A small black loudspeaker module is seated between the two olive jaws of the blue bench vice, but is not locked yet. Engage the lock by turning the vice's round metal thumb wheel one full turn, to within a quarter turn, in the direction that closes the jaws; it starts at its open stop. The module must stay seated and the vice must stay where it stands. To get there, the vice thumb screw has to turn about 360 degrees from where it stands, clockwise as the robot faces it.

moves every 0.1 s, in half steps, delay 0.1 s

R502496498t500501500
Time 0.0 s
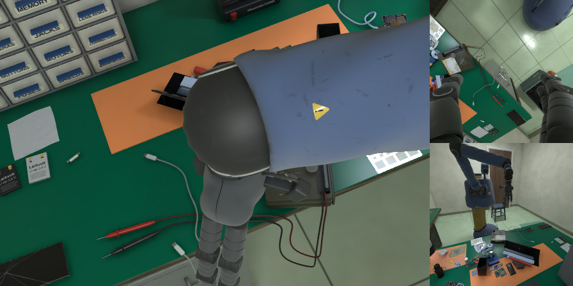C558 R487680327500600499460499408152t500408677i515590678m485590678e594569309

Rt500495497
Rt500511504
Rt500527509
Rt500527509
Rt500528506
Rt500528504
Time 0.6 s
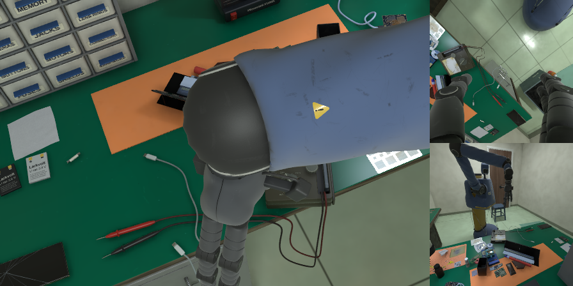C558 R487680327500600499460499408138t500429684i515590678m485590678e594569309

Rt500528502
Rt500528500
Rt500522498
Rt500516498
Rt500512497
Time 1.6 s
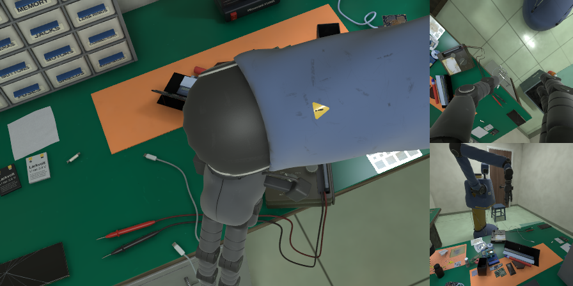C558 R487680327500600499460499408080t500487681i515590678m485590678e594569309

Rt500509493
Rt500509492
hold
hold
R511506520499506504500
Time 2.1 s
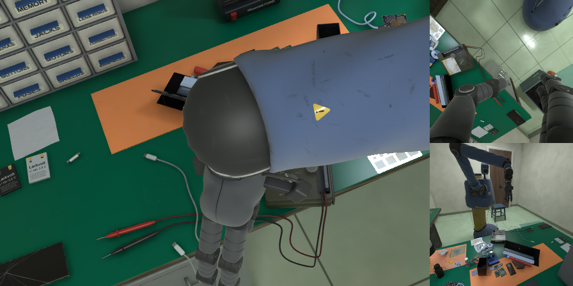C558 R487680327500600499460499408066t500502669i515590678m485590678e594568308

R520516545496512511500
R531526573494518518500
R537532590493524522500
R540534596493526522500
R540536596493526522500
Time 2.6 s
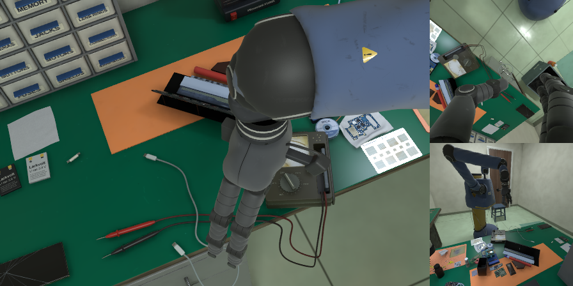C558 R492686344487599494448488416065t500502669i515590678m485590678e613586320

R540534596495526522500
R540536596495526524500
R540536598495526524500
R540536596493526522500e566594520
R537534594495526522500e554560504
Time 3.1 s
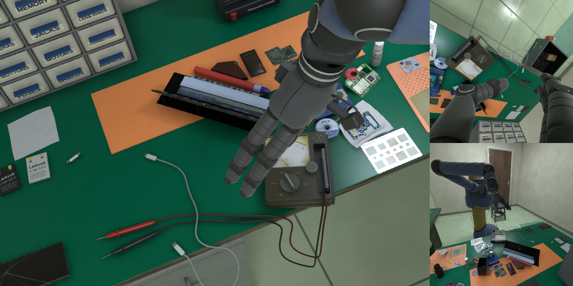C558 R501695367467594492435471429065t500502669i515590678m485590678e631609328

R537532592495526522500e548534493
R539532594495526522500e544542496
R542534597495528522500e546564502
R541536600495528524500e541576507
R540534598495526524500e536568504
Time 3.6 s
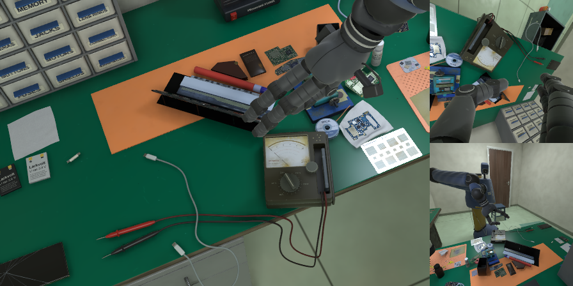C558 R509705393448585495428453449065t500502669i515590678m485590678e643622329

R536532588495526522500e529554502
R534528578494524520500
R527520566497520515500
R524516554499516513500
R517510537498512511500
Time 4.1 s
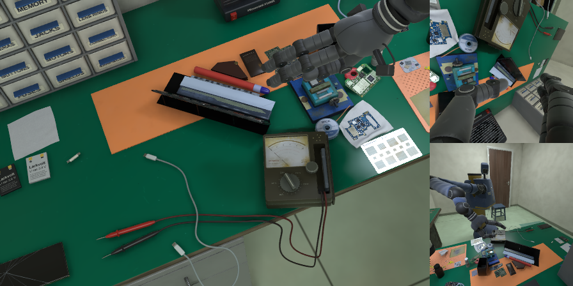C558 R517715417433574503429437468065t500502669i515590678m485590678e650637329

R512506524499508506500
R507500513
R505498505500502502500
R502496500500502502500
hold
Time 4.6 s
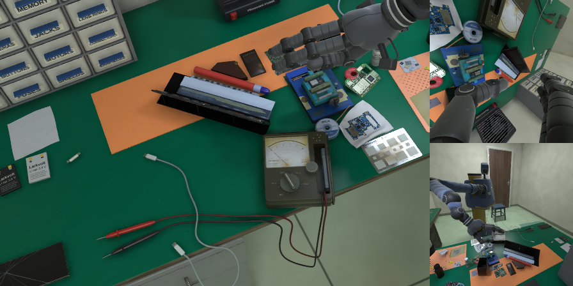C558 R519717422430571505431433473065t500502669i515590678m485590678e651638329

R502496498
hold
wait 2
R504510491
R506526482
R510542473
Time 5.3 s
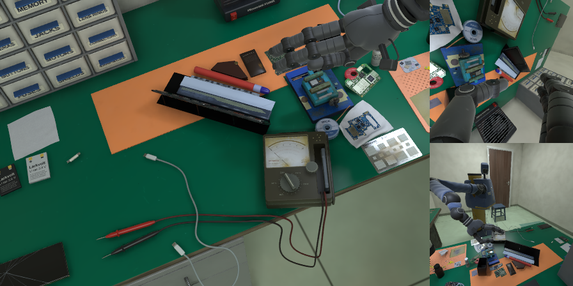C558 R520717422430571505431433473065t500502669i515590678m485590678e652638329

R513550468
R514550470
R511544477
R508532488500502500500
R503526493
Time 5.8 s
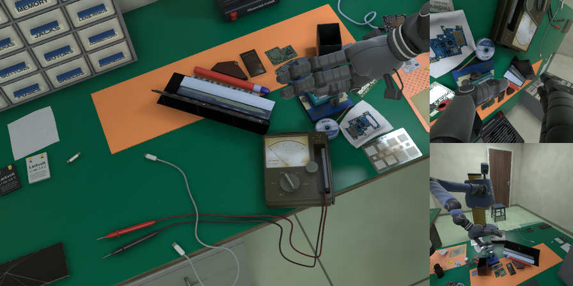C558 R522730416430571505431433473065t500502669i515590678m485590678e655638327

R503524495
R501522496
R504512499
R508508500
R513506503t500495502
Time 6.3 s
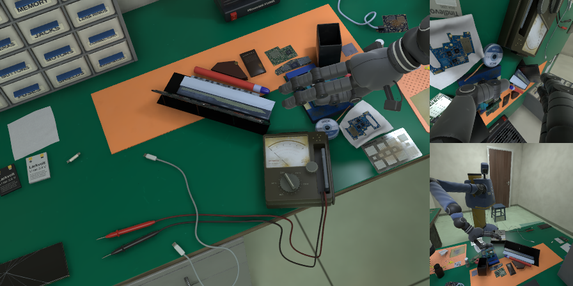C558 R523736415430571506431433474062t500505667i515590678m485590678e655639328

R517504504t500490504
R522502505t500485507
R522502507t500481509
R522504505
R520506506
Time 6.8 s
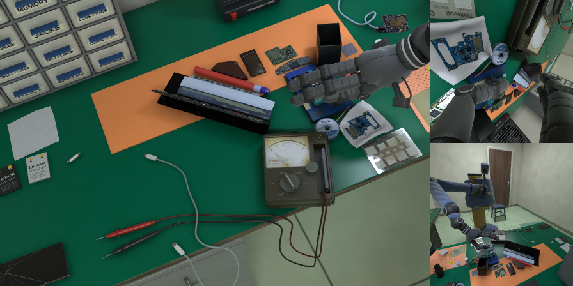C558 R527736417430571506430433474065t500503667i515590678m485590678e656638327

R515508505t500488507
R509506502500500500500t500490506
R504492501t500492506
R498478498t500494505
R488472494t500497504
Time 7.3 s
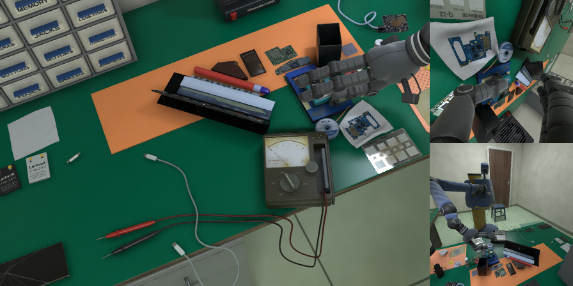C558 R531735418429571506431433474067t500500669i515590678m485590678e657637326

R481474490t500502501
R472480486t500505497
R466492485t500505496
R472508486
R482518492
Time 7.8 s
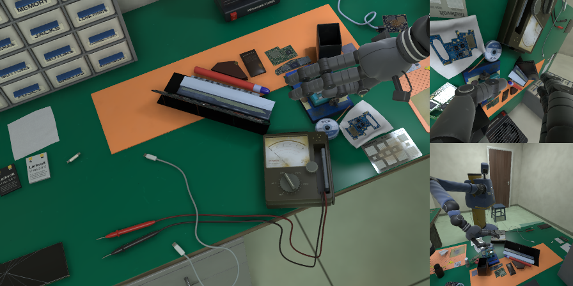C558 R525731416430571506430433474067t500501670i515590678m485590678e656637326

R493524495
R500522498
R504512499
R508506500
R515504503t500494503
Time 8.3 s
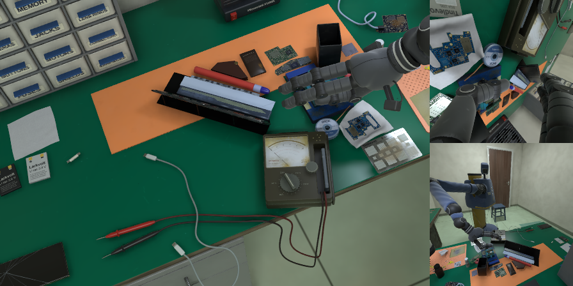C558 R523736415430571506431433473062t500505667i515590678m485590678e655639328

R519504504t500489505
R522502505t500485508
R522502505t500482509
R522504505t500483509
R520508506t500483508
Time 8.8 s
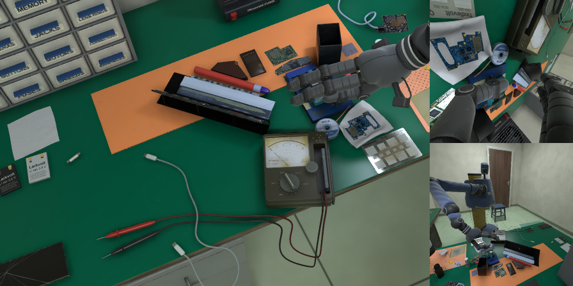C558 R527736417430571506430433473065t500502668i515590678m485590678e656638326

R515510505
R511506504t500485508
R506494501t500485508
R500476500t500486507
R490460502t500489506
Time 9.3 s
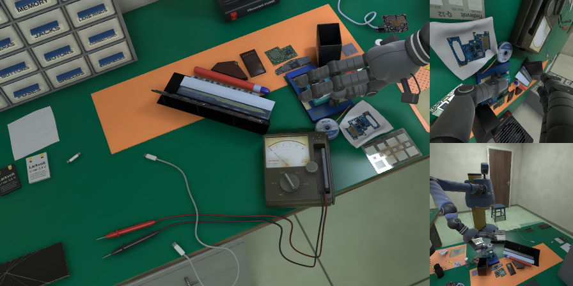C558 R531735418429571506431433474068t500500670i515590678m485590678e657637326

R482448504t500498501
R467434507t500509496
R455432510t500512494
R455442510t500509495
R465456508t500505497
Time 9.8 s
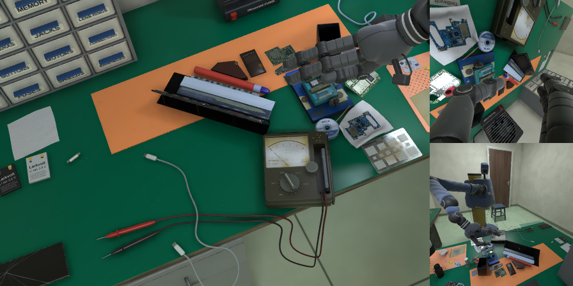C558 R524722420430571506431433473070t500498672i515590678m485590678e655636327

R479470505
R488480503
hold
hold
hold
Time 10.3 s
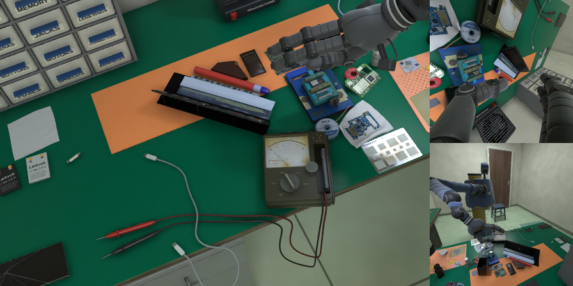C558 R519716422430571506431433473065t500502669i515590678m485590678e651637329

R507486476t500457509i500468500m500468500
R514472454t500434509i500477500m500477500
R524454431t500436506i500493498m500493498
R529450420t500447498i500517498m500517498
R526454424t500464497i500523499m500523499
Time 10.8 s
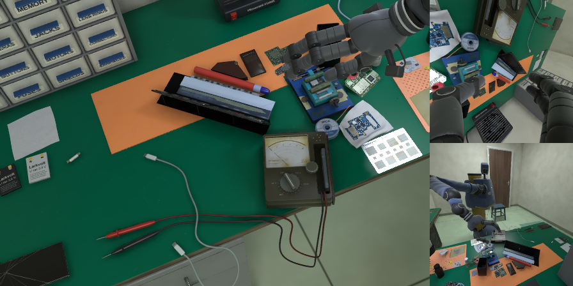C558 R522710412430571507430433473111t500437679i515571678m485571678e660629321

R519466438t500479499
R512478461t500492500i500507500m500507500
R509486475t500497499
R505490487t500498499
Rt500499499
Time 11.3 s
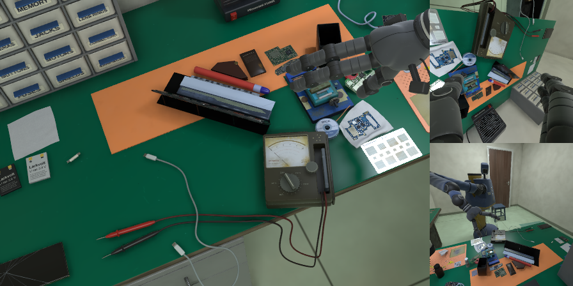C558 R526704400430571507430433474152t500409677i515591678m485591678e666624315

hold
hold
hold
hold
hold
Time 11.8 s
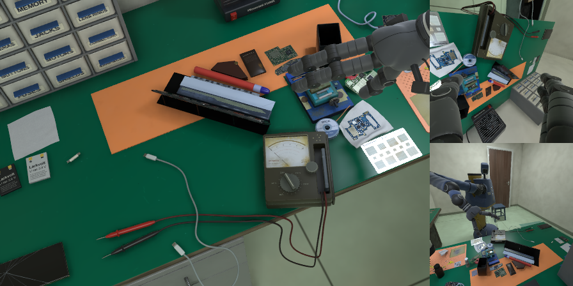C558 R526703400430571506430433474152t500408676i515590678m485590678e667624315

hold
hold
hold
hold
hold
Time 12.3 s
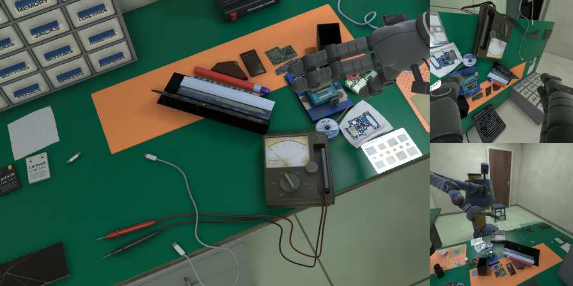C558 R526703400430571506431433474152t500408676i515590678m485590678e666624315

done
